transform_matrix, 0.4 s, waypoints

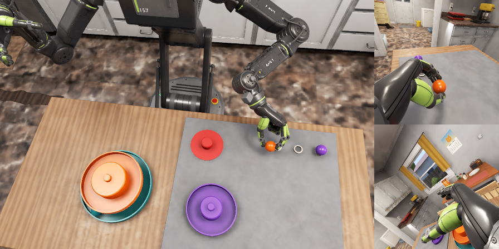R 454 -228 443, 22 98 -5, 96 -21 18, 96, tips 15 -12 123, 21 106 124, 4 106 125, -13 107 122, -28 104 102. L 484 457 69, 71 5 -70, -3 -99 -10, 29, tips 15 -24 124, 24 -68 125, 6 -69 125, -10 -41 57, -22 -41 52. Base. Camera 859 327 939, -42 -16 -89, -19 98 -9
right matrix: -0.161 0.963 0.217 0.454 0.085 -0.205 0.975 -0.228 0.983 0.175 -0.049 0.443; gripper: 0.096; thumb: 0.015 -0.012 0.123; index: 0.021 0.106 0.124; middle: 0.004 0.106 0.125; ring: -0.013 0.107 0.122; little: -0.028 0.104 0.102
left matrix: 0.705 -0.028 0.709 0.484 -0.088 -0.995 0.048 0.457 0.704 -0.096 -0.704 0.069; gripper: 0.029; thumb: 0.015 -0.024 0.124; index: 0.024 -0.068 0.125; middle: 0.006 -0.069 0.125; ring: -0.010 -0.041 0.057; little: -0.022 -0.041 0.052
base: 0.000 0.000 0.000

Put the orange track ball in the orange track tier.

right matrix: -0.161 0.963 0.217 0.454 0.084 -0.205 0.975 -0.229 0.983 0.176 -0.048 0.443
left matrix: 0.682 -0.203 0.702 0.537 -0.211 -0.975 -0.077 0.373 0.700 -0.096 -0.708 0.088; gripper: 0.014; thumb: 0.016 -0.041 0.120; index: 0.023 -0.060 0.123; middle: 0.006 -0.060 0.122; ring: -0.011 -0.043 0.056; little: -0.022 -0.042 0.051
